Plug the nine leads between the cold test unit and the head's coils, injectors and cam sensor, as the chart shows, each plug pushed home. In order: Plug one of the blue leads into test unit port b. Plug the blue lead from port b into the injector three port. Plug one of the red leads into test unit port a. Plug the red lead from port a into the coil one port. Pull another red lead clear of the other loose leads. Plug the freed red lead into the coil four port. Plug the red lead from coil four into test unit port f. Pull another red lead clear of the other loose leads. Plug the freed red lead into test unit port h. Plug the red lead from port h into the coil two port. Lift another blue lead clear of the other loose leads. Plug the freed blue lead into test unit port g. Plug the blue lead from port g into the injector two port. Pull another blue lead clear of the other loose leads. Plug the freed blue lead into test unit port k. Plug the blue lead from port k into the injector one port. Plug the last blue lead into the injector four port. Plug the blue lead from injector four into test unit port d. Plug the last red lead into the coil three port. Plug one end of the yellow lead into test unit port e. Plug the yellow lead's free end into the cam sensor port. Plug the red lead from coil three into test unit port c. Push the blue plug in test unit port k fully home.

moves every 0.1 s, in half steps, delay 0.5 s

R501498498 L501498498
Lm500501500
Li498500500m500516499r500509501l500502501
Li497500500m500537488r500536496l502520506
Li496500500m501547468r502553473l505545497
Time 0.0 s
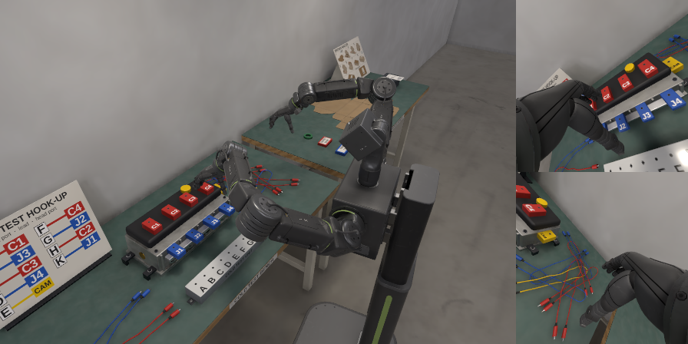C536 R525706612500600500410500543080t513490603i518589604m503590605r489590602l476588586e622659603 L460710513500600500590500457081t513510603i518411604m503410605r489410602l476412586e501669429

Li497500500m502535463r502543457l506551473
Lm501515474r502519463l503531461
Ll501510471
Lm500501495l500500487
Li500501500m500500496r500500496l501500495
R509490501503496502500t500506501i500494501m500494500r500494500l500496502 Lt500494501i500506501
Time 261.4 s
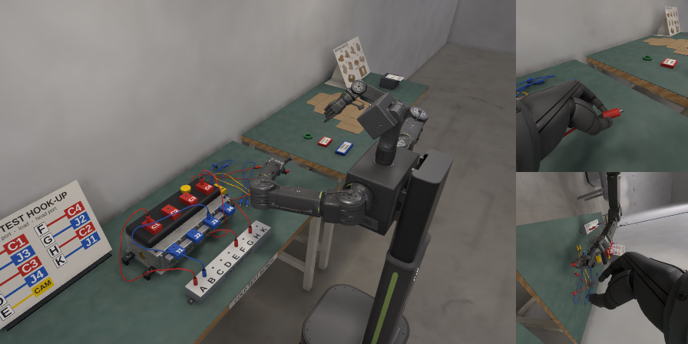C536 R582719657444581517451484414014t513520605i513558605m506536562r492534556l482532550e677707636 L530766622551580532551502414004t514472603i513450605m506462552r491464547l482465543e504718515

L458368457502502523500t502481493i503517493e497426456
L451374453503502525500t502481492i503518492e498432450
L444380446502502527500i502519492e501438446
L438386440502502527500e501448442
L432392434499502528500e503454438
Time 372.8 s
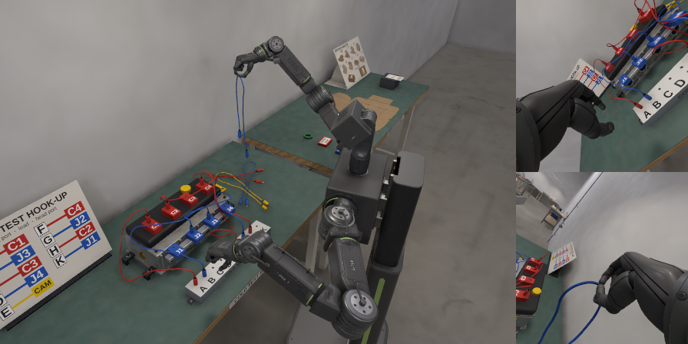C536 R479653623454585475425448460000t514532591i516544592m505538553r492536547l482535543e565678626 L469729444468595500575525439015t512480604i513442605m505464562r492466556l482467550e559712390

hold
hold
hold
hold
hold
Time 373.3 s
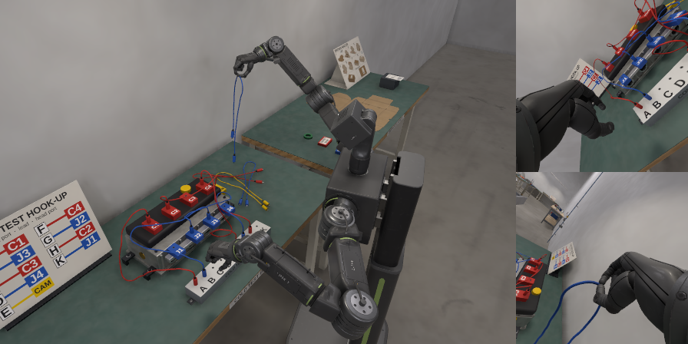C536 R479653623454585475425448460000t514532591i516544592m505538553r492536547l482535543e565678626 L469729444468595500575525439015t512480604i513442605m505464562r492466556l482467550e559712390

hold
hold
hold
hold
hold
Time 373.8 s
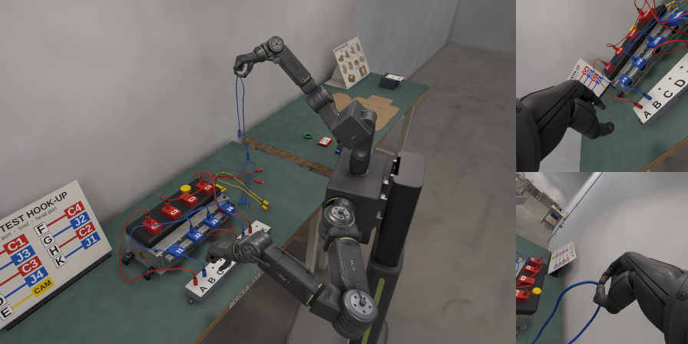C536 R479653623454585475425448460000t514532591i516544592m505538553r492536547l482535543e565678626 L469729444468595500575525439015t512480604i513442605m505464562r492466556l482467550e559712390

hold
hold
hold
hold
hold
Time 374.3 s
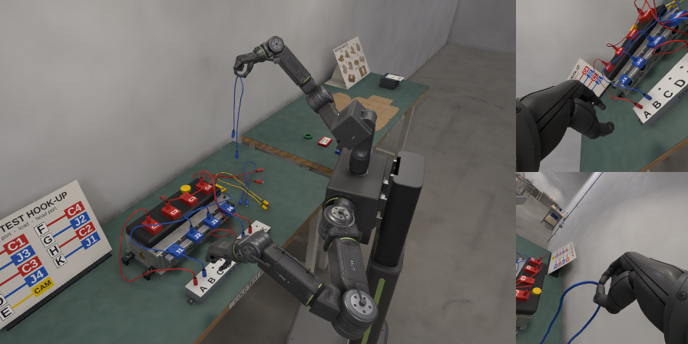C536 R479653623454585475425448460000t514532591i516544592m505538553r492536547l482535543e565678626 L469729444468595500575525439015t512480604i513442605m505464562r492466556l482467550e559712390

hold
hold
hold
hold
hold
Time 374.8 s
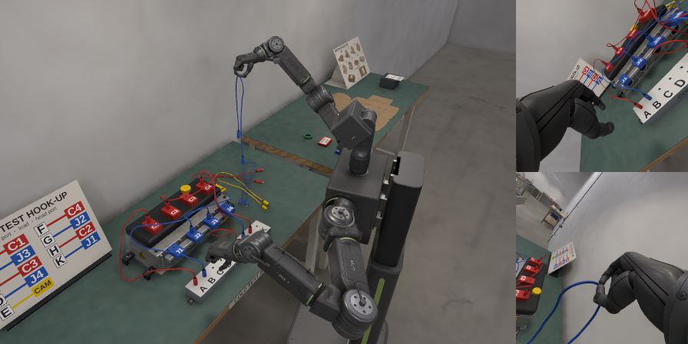C536 R479653623454585475425448460000t514532591i516544592m505538553r492536547l482535543e565678626 L469729444468595500575525439015t512480604i513442605m505464562r492466556l482467550e559712390

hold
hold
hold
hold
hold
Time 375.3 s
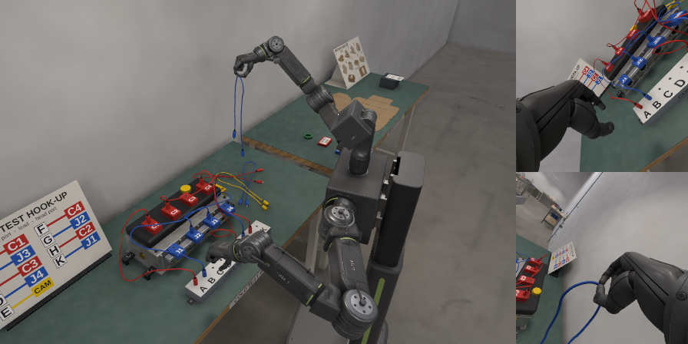C536 R479653623454585475425448460000t514532591i516544592m505538553r492536547l482535543e565678626 L469729444468595500575525439015t512480604i513442605m505464562r492466556l482467550e559712390

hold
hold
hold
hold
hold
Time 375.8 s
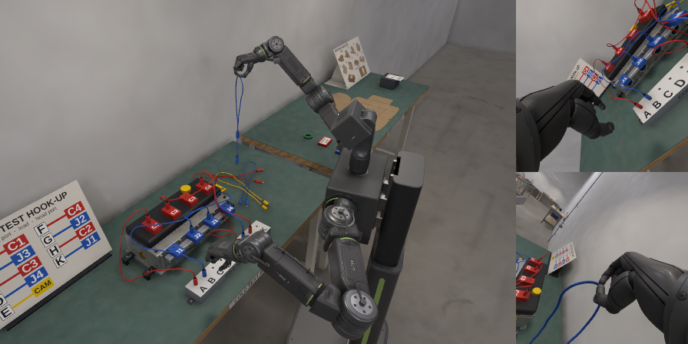C536 R479653623454585475425448460000t514532591i516544592m505538553r492536547l482535543e565678626 L469729444468595500575525439015t512480604i513442605m505464562r492466556l482467550e559712390

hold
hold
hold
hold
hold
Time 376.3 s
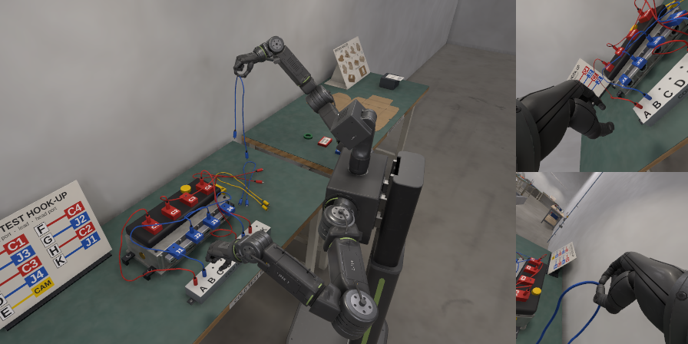C536 R479653623454585475425448460000t514532591i516544592m505538553r492536547l482535543e565678626 L469729444468595500575525439015t512480604i513442605m505464562r492466556l482467550e559712390

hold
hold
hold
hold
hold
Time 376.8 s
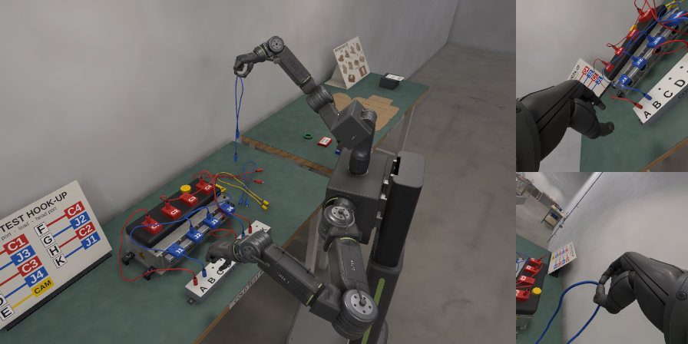C536 R479653623454585475425448460000t514532591i516544592m505538553r492536547l482535543e565678626 L469729444468595500575525439015t512480604i513442605m505464562r492466556l482467550e559712390

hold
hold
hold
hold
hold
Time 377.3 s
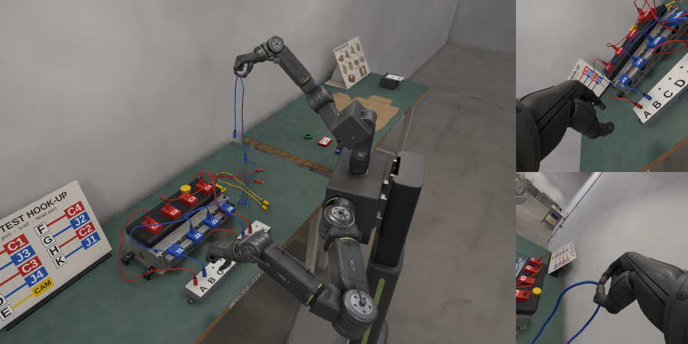C536 R479653623454585475425448460000t514532591i516544592m505538553r492536547l482535543e565678626 L469729444468595500575525439015t512480604i513442605m505464562r492466556l482467550e559712390

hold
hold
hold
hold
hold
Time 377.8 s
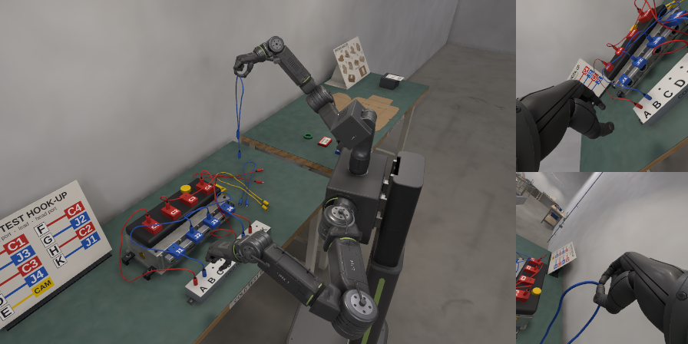C536 R479653623454585475425448460000t514532591i516544592m505538553r492536547l482535543e565678626 L469729444468595500575525439015t512480604i513442605m505464562r492466556l482467550e559712390

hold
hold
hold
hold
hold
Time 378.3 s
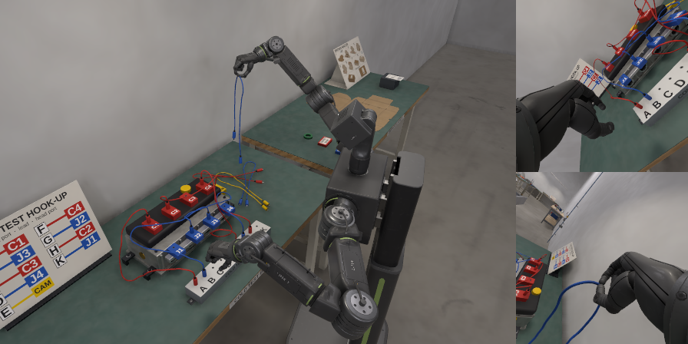C536 R479653623454585475425448460000t514532591i516544592m505538553r492536547l482535543e565678626 L469729444468595500575525439015t512480604i513442605m505464562r492466556l482467550e559712390

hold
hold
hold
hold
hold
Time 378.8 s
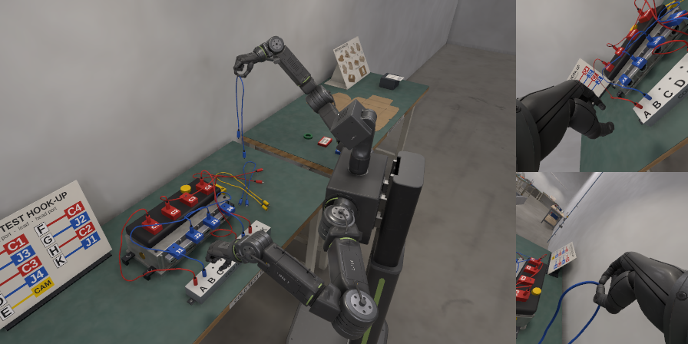C536 R479653623454585475425448460000t514532591i516544592m505538553r492536547l482535543e565678626 L469729444468595500575525439015t512480604i513442605m505464562r492466556l482467550e559712390

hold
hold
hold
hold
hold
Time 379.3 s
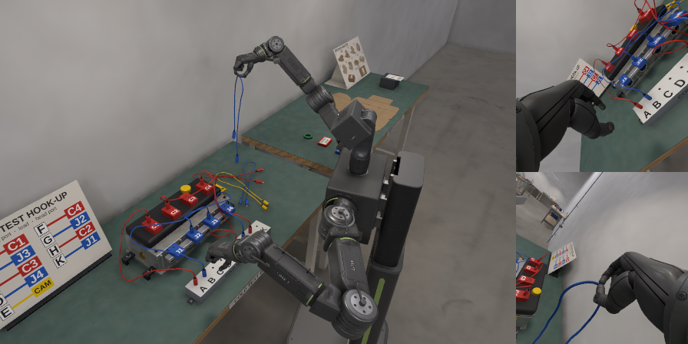C536 R479653623454585475425448460000t514532591i516544592m505538553r492536547l482535543e565678626 L469729444468595500575525439015t512480604i513442605m505464562r492466556l482467550e559712390

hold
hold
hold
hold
R518506483
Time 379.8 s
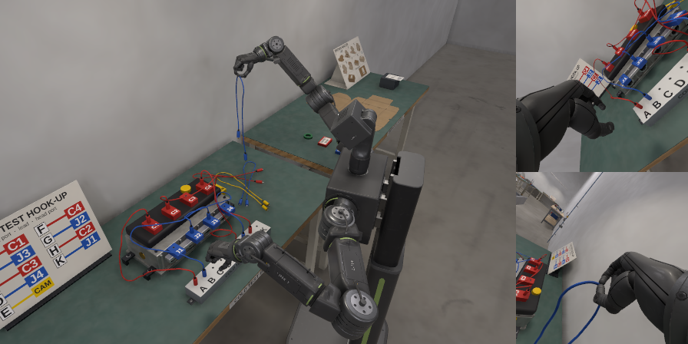C536 R479653623454585475425448460000t514532591i516544592m505538553r492536547l482535543e565678626 L469729444468595500575525439015t512480604i513442605m505464562r492466556l482467550e559712390

R535514463
R556524441502496501500e564536545
R570532426
R579536415499494502500
R581540407498492499500
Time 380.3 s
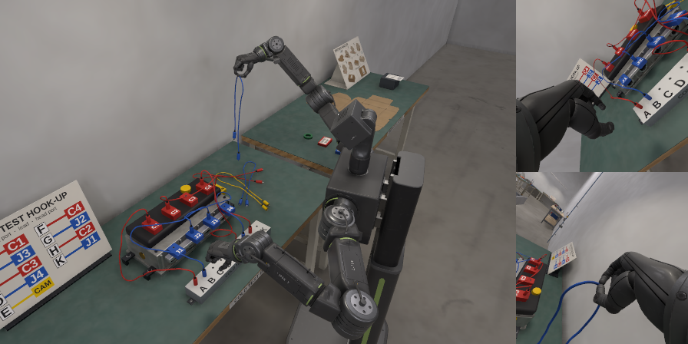C536 R479653622454585475425448460000t514532591i516544592m505538553r492536547l482535543e566678627 L468729444468595500575525439015t512480604i513442605m505464562r492466556l482467550e559712390

R584542404499490497500
R585542402499490497500
R586542400500490496500e558520517
R587542401501490494500e554512512
R586542400501490494500
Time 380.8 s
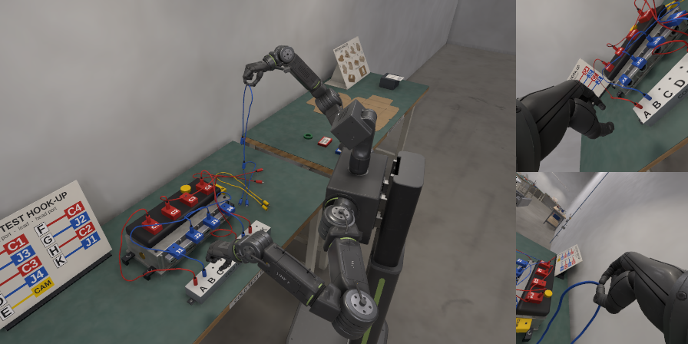C536 R491659607454585475426447458000t514532591i516544592m505538553r492536547l482535543e580686635 L469729444468595500575525439015t512480604i513442605m505464562r492466556l482467550e559712390

R585542402501488494500
R579552408503488492500
R573568416506488490500
R557590434507488488500
R540608454508488486500
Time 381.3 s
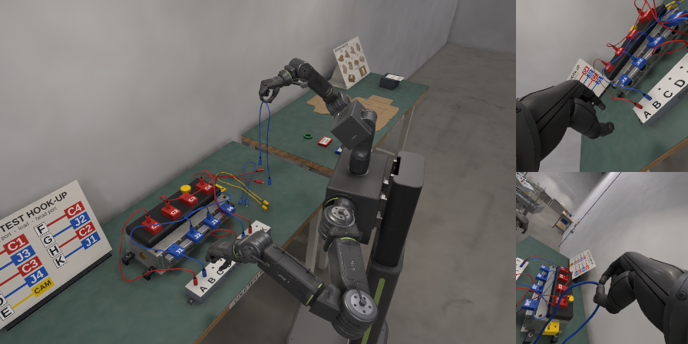C536 R508668587457586473427450453000t514532591i516544592m505538553r492536547l482535543e591690639 L469729444468595500575525439015t512480604i513442605m505464562r492466556l482467550e559712390

R523622474510488485500e522532507
R511628490512488484500e520530505
R504628505512488484500
R503626518512490484500
R504618543511490486500
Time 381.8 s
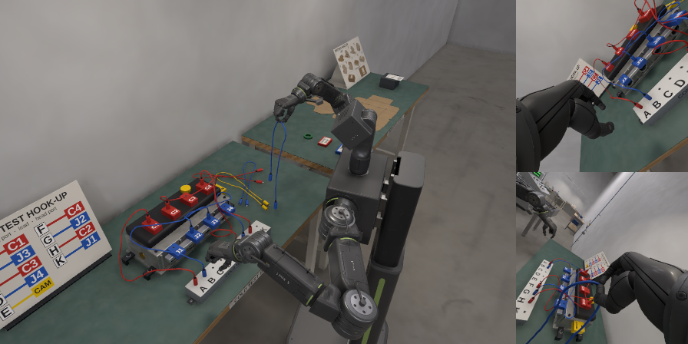C536 R521683571465590474428456446000t514532591i516544592m505538553r492536547l482535543e597694640 L469729444468595500575525439015t512480604i513442605m505464562r492466556l482467550e559712390

R508608564512490489500
R509598584511490490500
R510590593511490490500
R511586599511490490500
R510586601510490492500
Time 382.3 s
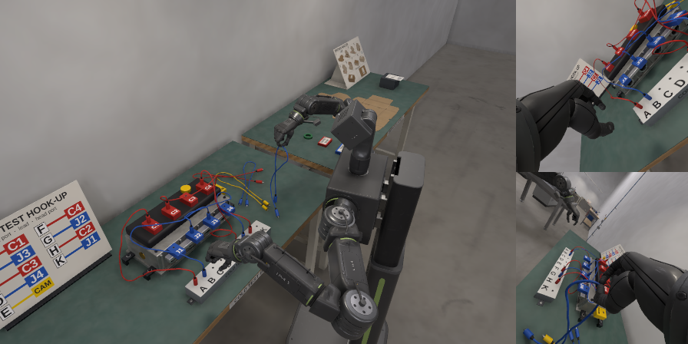C536 R522707572476595478428467438000t514532591i516544592m505538553r492536547l482535543e601699641 L468729444468595500575525439015t512480604i513442605m505464562r492466556l482467550e559713390

R510586601510492492500
R510586601510492492500
R510584601511494490500
R510584601512494491500
R510584601512494491500
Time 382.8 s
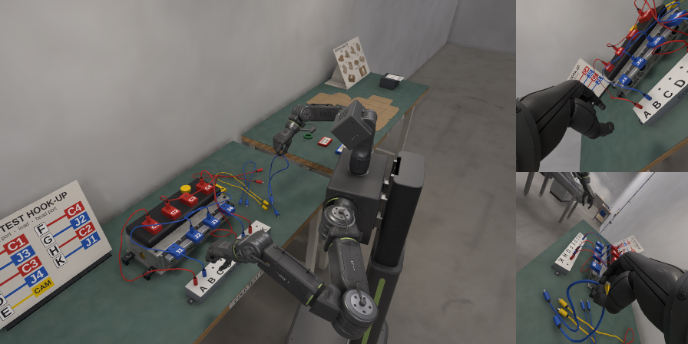C536 R524728591485597484432478430000t514532591i516544592m505538553r492536547l482535543e613707640 L469729444468595500575525439015t512480604i513442605m505464562r492466556l482467550e559713390

R510586601512494491500
R509586600511496493500
R509586600511496493500
R509584600511498493500
R509584600512500491500
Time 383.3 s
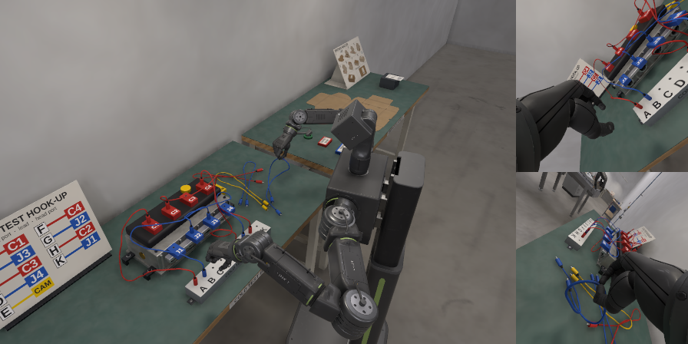C536 R526746612491599489434486426000t514532591i516544591m505538553r492536547l482535543e617710640 L469729444468595500575525439015t512480604i513442605m505464562r492466556l482467550e559713390

R509584600510500492500
R509584600509500494500e462512507
R508584597
R507578594506500499500
R508568582
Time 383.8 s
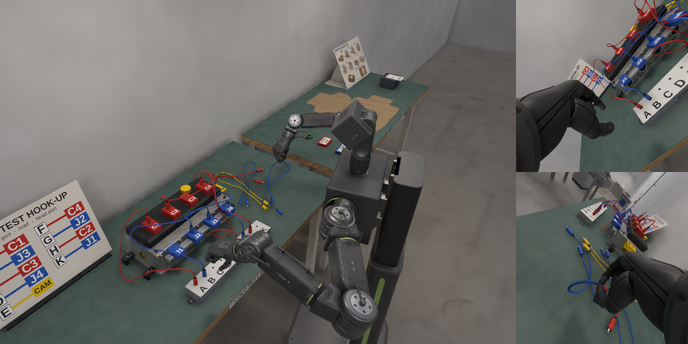C536 R528762631496600495436494423000t514532591i516544591m505538553r492536547l482535543e615711640 L469729444468595500575525439015t512480604i513442605m505464562r492466556l482467550e559713390

R507556568
R504536543t501507495i501494495m500500501r500500501l500500501
R501518522t500496499i499507499m500500504r500498505l501499505
Rt499487501i498516500m500499505r500499504l500499504
Rt500485501i498517501m500499507r500499506l500499505
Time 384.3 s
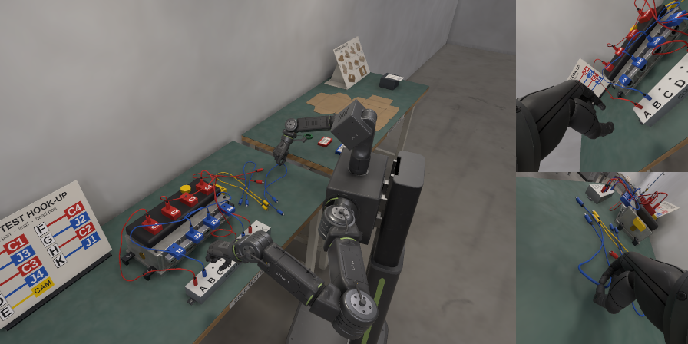C536 R530779651500600499436499423000t514532591i516544591m505538553r492536547l482535543e607715641 L469729444468595500575525439015t512480604i513442605m505464562r492466556l482467550e559713390

hold
Rt500495499i500504500m500500504r500499503l500499502
hold
Ri500499500l500500501
hold
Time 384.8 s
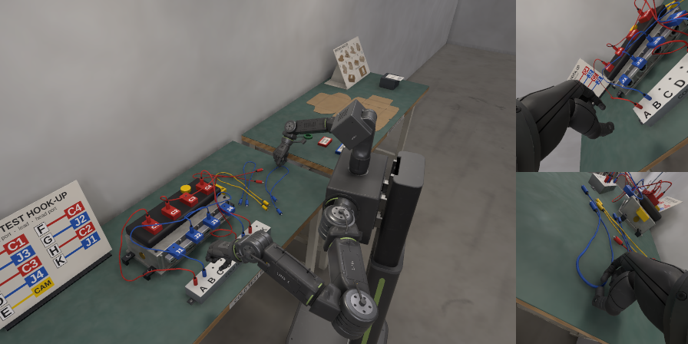C536 R531786658500600500436500423012t514522591i514558591m505537559r492534552l482534547e602718641 L469729444468595500575525439015t512480604i513442605m505464562r492466556l482467550e559713390

R503494499
R503478499
R503456499
R501436498
R501426498
R500424500
R501432498
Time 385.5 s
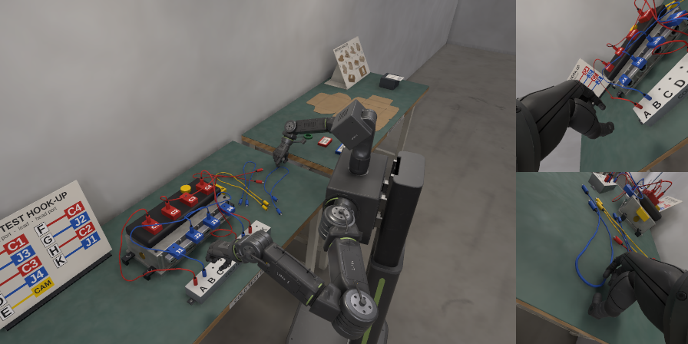C536 R531785658500600500436500423019t514517590i514561592m505537563r492533555l482533550e602718641 L469729444468595500575525439015t512480604i513442605m505464562r492466556l482467550e559713390

R503452499
R503474499
hold
hold
hold
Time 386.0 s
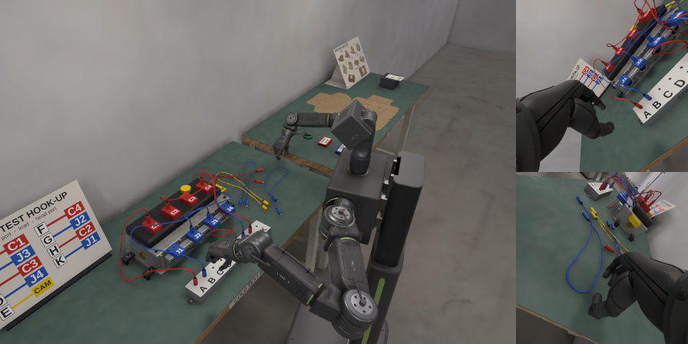C536 R530772658500600500436500423019t514517590i514561592m505537563r492533555l482533550e605715641 L469729444468595500575525439015t512480604i513442605m505464562r492466556l482467550e559713390

hold
hold
hold
R500500496
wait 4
Rt500500501i500501501
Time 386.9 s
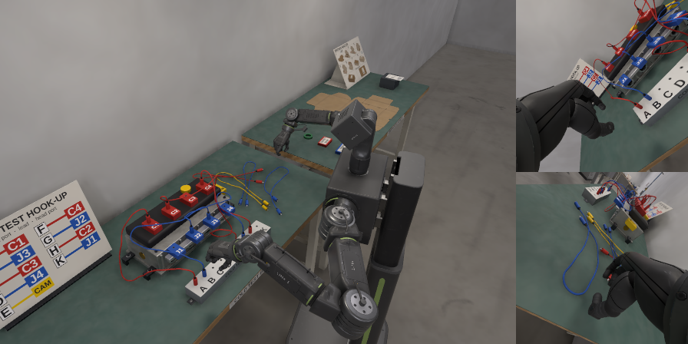C536 R531768658500600500436500423019t514517590i514561592m505537563r492533555l482533550e606713641 L469729444468595500575525439015t512480604i513442605m505464562r492466556l482467550e559713390

Rt501496507i499507508
Rt501486513i498517513
Rt501477512i499522510
Rt500477505i500516504
Rt498486500i501510499
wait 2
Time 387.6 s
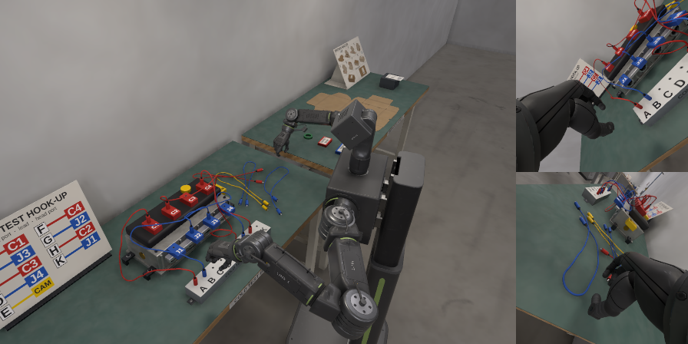C536 R530768658500600500436500423028t515512598i512570601m505537563r492533555l482533550e606713641 L469729444468595500575525439015t512480604i513442605m505464562r492466556l482467550e559713390

Ri500501500
hold
hold
R501478491495506497500t500508501i500492502
R497456479490512494500t500513501i500486501
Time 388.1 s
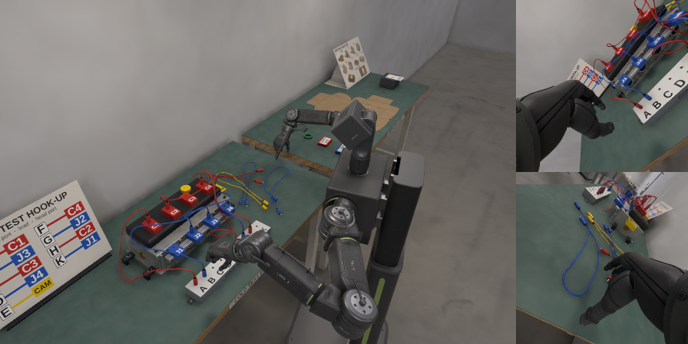C536 R530768658500600500436500423060t513490603i513589603m505537563r492533555l482533550e606713641 L469729444468595500575525439015t512480604i513442605m505464562r492466556l482467550e559713390

R491442450480518490500t500515501i500485501
R487442419475520487500t500513500i500488500
R482456392472522485500t500513500i500488500
R479470379472522485500t500513500i500488500
R479484371472522485500t500505500i500494500e511494502
R479496367472522485500t500506499i500495499m500500499l501500499e503498499
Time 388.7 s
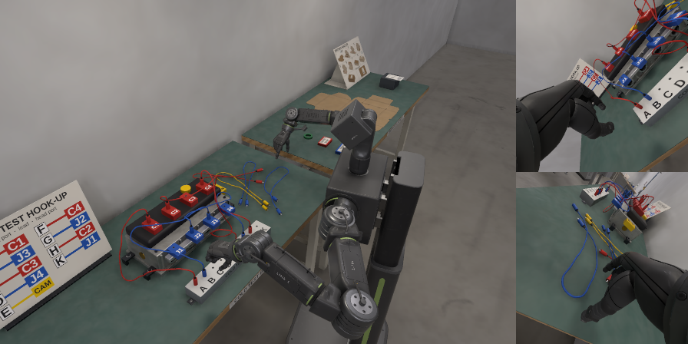C536 R530764656502600496433499426045t513500604i513578605m505537563r492533555l482533550e607712641 L469729444468595500575525439015t512480604i513442605m505464562r492466556l482467550e559713390

R482506366473520483500t500499500i500498500m499500500l501500500e499498502
R482514366473518483500t500503500i500496500m499500500
R482520366473518483500t500503500m500500501
R484528367473518483500t500505499i500495499m501500500
R485536368474518481500t501513497i502487497m501500498r500500498l500500498
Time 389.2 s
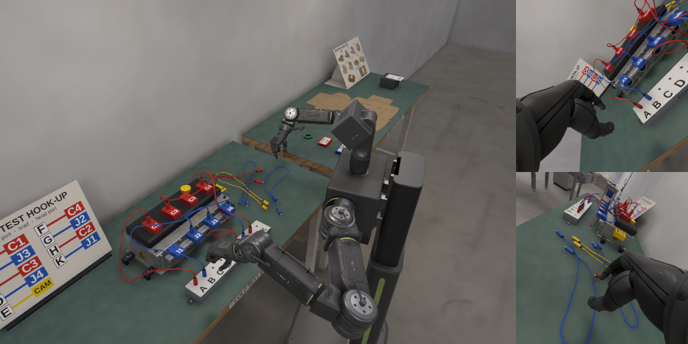C536 R526757636509597480423494437021t513516604i513563605m505537563r492533555l482533550e609712641 L469729444468595500575525439015t512480604i513442605m505464562r492466556l482467550e559712390

R488544372474516481500t500501500i500499500m500501500r500501500l500499500
R489554378475516480500t500506499i500494499m500500499r500501499l500500499
R493564387475516480500t499494502i498507502m500500501r500500501l500500501e453524499
R498566409477514481500i499505501
R502562433481512486500
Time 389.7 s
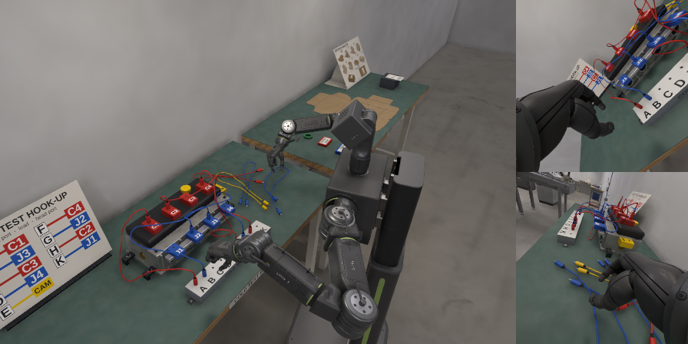C536 R522761606517589459414494450013t513521604i513557605m505536562r492533555l483533550e605713641 L469729444468595500575525439015t512480604i513442605m505464562r492466556l482467550e559712390

R504544463487508490500
R504524482i500501500
hold
hold
hold
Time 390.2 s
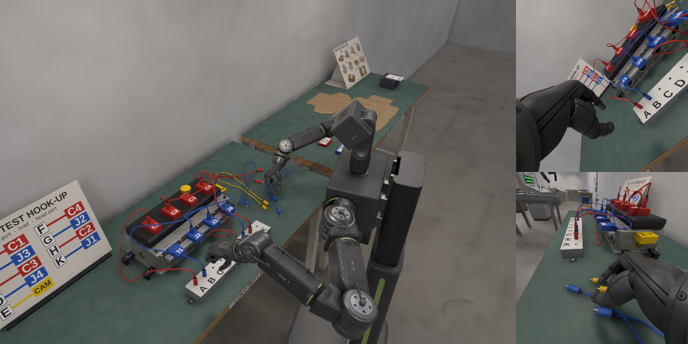C536 R519772583524578442408499460013t513521604i513557605m506537562r492534555l482533550e596718641 L468729444468595500575525439015t512480604i513442605m505464562r492466556l482467550e559712390

hold
R506506487502500501500
R510512473505498503500
R514522462508496505500
R514528459508496505500
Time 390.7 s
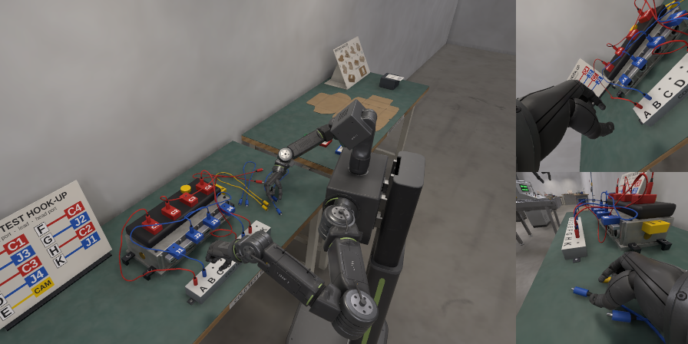C536 R520776580525575439407500463015t512520605i513558605m506537562r492534555l482533550e595720641 L469729444468595500575525439015t512480604i513442605m505464562r492466556l482467550e559712390

R514532466508496503500
R510532476
R510534485
R506532490
R506522494
hold
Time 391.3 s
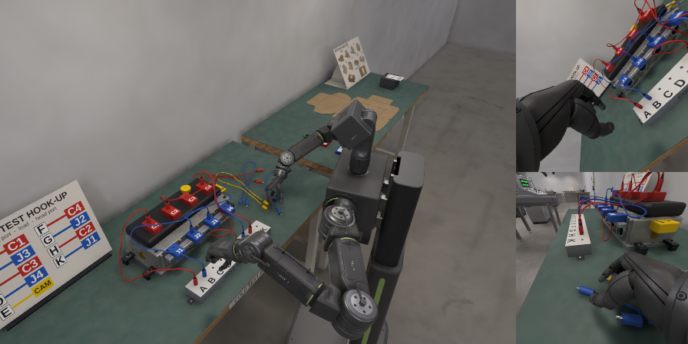C536 R521779575524577442408500461015t512520605i513558605m506537562r492534555l482533550e594720641 L469729444468595500575525439015t512480604i513442605m505464562r492466556l482467550e559712390

R504506498
Rt499506500i500496500
hold
Ri500496500
Rt498506500i500495500
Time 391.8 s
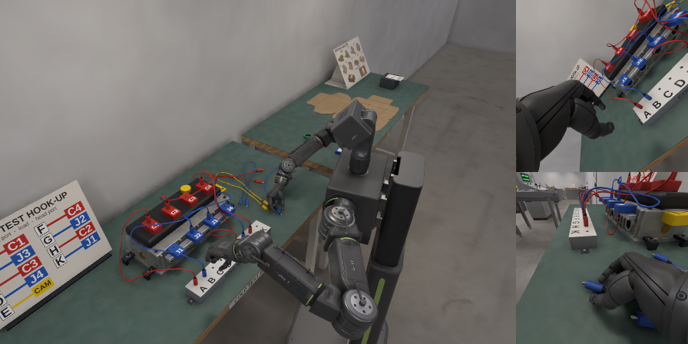C536 R523785571525579444408500460014t514520605i513558605m506537562r492534555l482533550e592723640 L469729444468595500575525439015t512480604i513442605m505464562r492466556l482467550e559712390

R503506499500500500500t498505500
Rt498506500i500495500
Rt498507499i500494499
Rt498507499i500493499
Rt498503499i500496499
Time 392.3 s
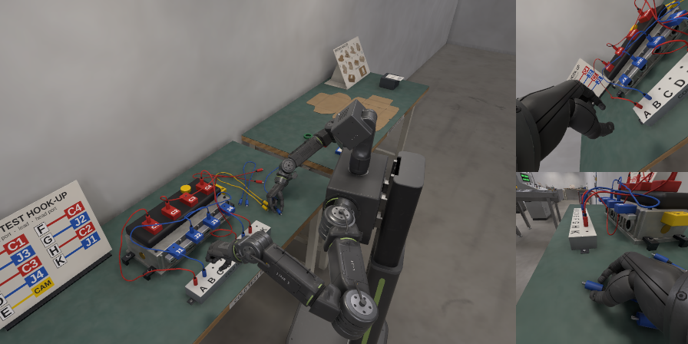C536 R522785571524579443408500460008t514525605i513556606m506537562r492534555l482533550e591723640 L469729444468595500575525439015t512480604i513442605m505464562r492466556l482467550e559712390

Rt499510496i501488496m500500499r500500499l500500499
Rt500518492i503480492m500500497r500500498l500500498
Rt501523490i504476490r500500497
Rm500500497l501500498
Rm500500497r500500498l501500498
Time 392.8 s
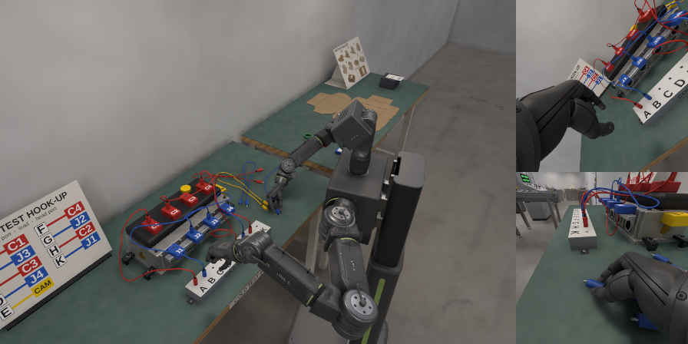C536 R522785571524579443408499460002t514530605i513554606m506537562r492534555l482533550e591723640 L469729444468595500575525439015t512480604i513442605m505464562r492466556l482467550e559712390

Ri504478491r500500498
R506506501m500500497r500500498l500500498
hold
Rm500500498r500500498l500500498
R506498499m500500498r500500498
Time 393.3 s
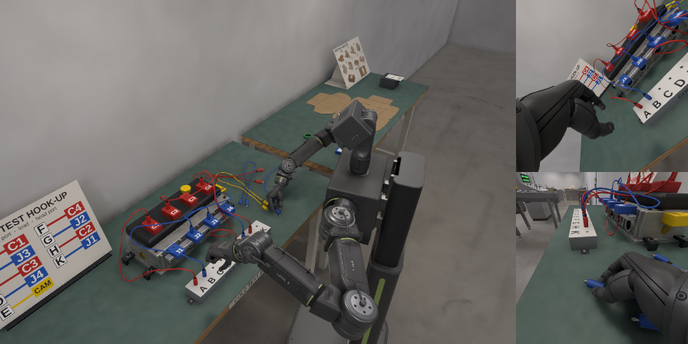C536 R522785571524579443408499460000t514531604i513552605m506537558r492534552l483533547e591723640 L469729444468595500575525439015t512480604i513442605m505464562r492466556l482467550e559712390

R506484499
R503468499e502480504
R502448501t501518492i502480492m500501499r499501499l500501499
R502442501t501512496i501486496
R503444499t501511496i502488496m500501499
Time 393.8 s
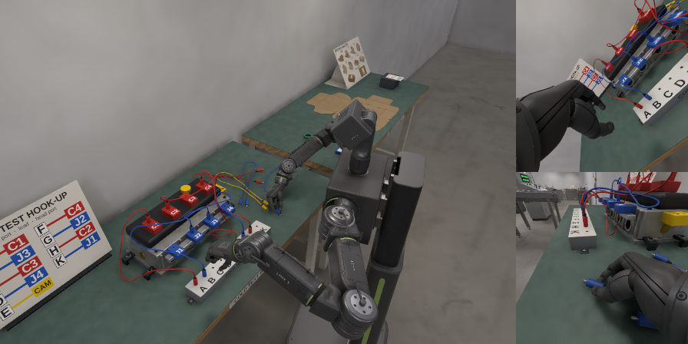C536 R522785571524579443408500461000t515532604i514553605m506537555r492533550l482533545e592723640 L469729444468595500575525439015t512480604i513442605m505464562r492466556l482467550e559712390

R503458499t501513495i502485495r500501499l500501499
Rt502516494i503483494
R500488500t501511497i502489497r500501499
Rr500501500
Rt501511496
